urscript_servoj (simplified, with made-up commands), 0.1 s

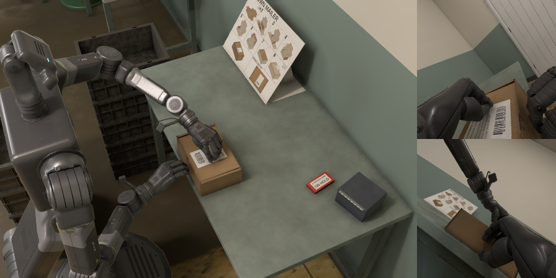R joints -9 14 -50 97 -108 -39 111, 372 8 34, 82 21 -53, 51 13 85, 21, tips 15 29 124, 21 64 125, 4 65 125, -13 65 122, -27 68 109. L joints 60 33 -87 87 -59 16 118, 476 -31 90, 16 -47 -87, -27 82 -50, 0, tips 12 -48 122, 21 -49 125, 4 -52 126, -13 -51 122, -28 -55 109. Torso joints 354. Base. Camera 72 -1004 1415, 25 60 -76, 91 -41 -3
right: servoj([-0.1491, 0.2471, -0.8658, 1.6994, -1.8820, -0.6852, 1.9446])
right: rq_move(200)
right: set_thumb([0.015, 0.029, 0.124])
right: set_index([0.021, 0.064, 0.125])
right: set_middle([0.004, 0.065, 0.125])
right: set_ring([-0.013, 0.065, 0.122])
right: set_little([-0.027, 0.068, 0.109])
left: servoj([1.0478, 0.5767, -1.5249, 1.5261, -1.0227, 0.2776, 2.0670])
left: rq_move(255)
left: set_thumb([0.012, -0.048, 0.122])
left: set_index([0.021, -0.049, 0.125])
left: set_middle([0.004, -0.052, 0.126])
left: set_ring([-0.013, -0.051, 0.122])
left: set_little([-0.028, -0.055, 0.109])
set_torso([0.354])
set_base([0.000, 0.000, 0.0000])

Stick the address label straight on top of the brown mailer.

right: rq_move(199)
right: set_thumb([0.016, 0.029, 0.124])
right: set_ring([-0.013, 0.064, 0.122])
right: set_little([-0.027, 0.067, 0.109])
left: servoj([1.0210, 0.5259, -1.4526, 1.4066, -0.9841, 0.3609, 1.9905])
left: set_thumb([0.016, -0.056, 0.119])
left: set_index([0.020, -0.043, 0.122])
left: set_middle([0.005, -0.047, 0.123])
left: set_little([-0.028, -0.054, 0.109])
set_base([0.000, 0.000, 0.0004])
